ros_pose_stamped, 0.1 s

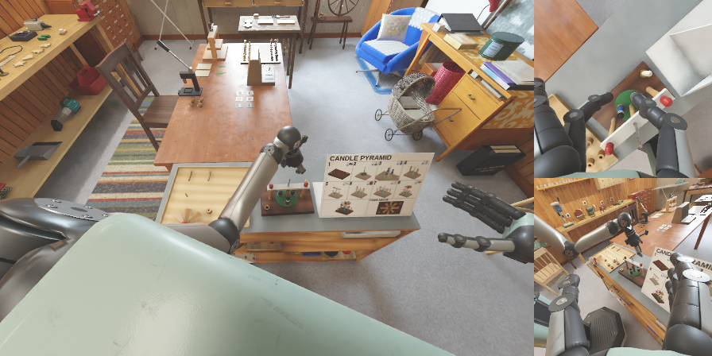R 426 -283 445, 25 93 -27, 94 -29 -14, 126, tips 0 -75 145, 23 74 147, 0 74 147, -23 74 147. L 625 108 174, 28 -9 -96, -38 -93 -3, 27, tips 0 23 145, 23 -102 129, 0 -22 147, -23 -103 129. Base. Head 22 56. Camera 120 24 834, 52 21 -83, 37 -93 0
right_pose: {position: {x: 0.4262, y: -0.2828, z: 0.4451}, orientation: {x: -0.666, y: -0.437, z: -0.451, w: 0.402}}
right_gripper: {position: 0.1261}
right_thumb: {thumb_x: 0.0000, thumb_y: -0.0753, thumb_z: 0.1451}
right_index: {index_x: 0.0230, index_y: 0.0736, index_z: 0.1467}
right_middle: {middle_x: 0.0000, middle_y: 0.0736, middle_z: 0.1467}
right_ring: {ring_x: -0.0230, ring_y: 0.0736, ring_z: 0.1467}
left_pose: {position: {x: 0.6252, y: 0.1079, z: 0.1740}, orientation: {x: 0.970, y: -0.193, z: 0.148, w: 0.016}}
left_gripper: {position: 0.0271}
left_thumb: {thumb_x: 0.0000, thumb_y: 0.0232, thumb_z: 0.1451}
left_index: {index_x: 0.0230, index_y: -0.1024, index_z: 0.1290}
left_middle: {middle_x: 0.0000, middle_y: -0.0216, middle_z: 0.1466}
left_ring: {ring_x: -0.0230, ring_y: -0.1025, ring_z: 0.1292}
base: {forward: 0.0000, left: 0.0000, turn_left: 0.000}
head: {pan: 0.384, tilt: 0.975}

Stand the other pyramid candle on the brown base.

right_pose: {position: {x: 0.4261, y: -0.2828, z: 0.4451}, orientation: {x: -0.667, y: -0.437, z: -0.451, w: 0.402}}
left_pose: {position: {x: 0.6114, y: 0.1574, z: 0.1823}, orientation: {x: 0.975, y: -0.163, z: 0.154, w: 0.012}}
left_gripper: {position: 0.0288}
left_thumb: {thumb_x: 0.0000, thumb_y: 0.0237, thumb_z: 0.1450}
left_index: {index_x: 0.0230, index_y: -0.1019, index_z: 0.1298}
left_middle: {middle_x: 0.0000, middle_y: -0.0221, middle_z: 0.1466}
left_ring: {ring_x: -0.0230, ring_y: -0.1024, ring_z: 0.1297}
head: {pan: 0.383, tilt: 0.972}
